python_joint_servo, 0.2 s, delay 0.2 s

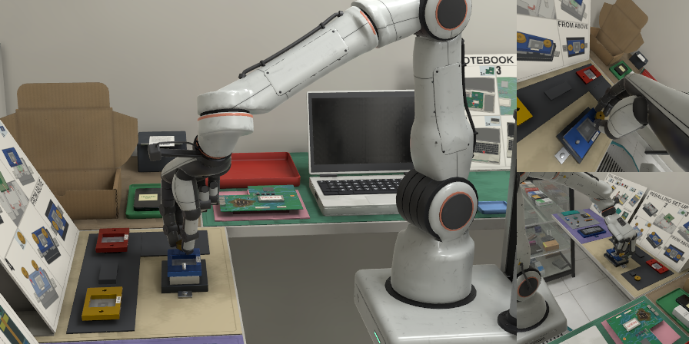R joints -18 -1 117 -63 81 84, 526 15 62, 2 1 -100, 32 -95 0, 16, tips 21 47 177, 34 85 178, 8 85 178, -15 61 79, -31 60 72. Torso joints 275. Base. Camera 550 1448 648, -10 -95 -31, -99 11 1
arm.servo_j([-0.322, -0.011, 2.046, -1.107, 1.407, 1.475])
arm.gripper.move(0.016)
arm.move_thumb(0.021, 0.047, 0.177)
arm.move_index(0.034, 0.085, 0.178)
arm.move_middle(0.008, 0.085, 0.178)
arm.move_ring(-0.015, 0.061, 0.079)
arm.move_little(-0.031, 0.060, 0.072)
torso.move(0.275)
base.move(0.000, 0.000, 0.000)

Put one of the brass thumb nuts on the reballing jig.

arm.servo_j([-0.264, 0.291, 1.676, -1.114, 2.031, 1.761])
arm.gripper.move(0.001)
arm.move_thumb(0.023, 0.060, 0.173)
arm.move_index(0.033, 0.078, 0.176)
arm.move_middle(0.009, 0.079, 0.176)
arm.move_ring(-0.015, 0.062, 0.079)
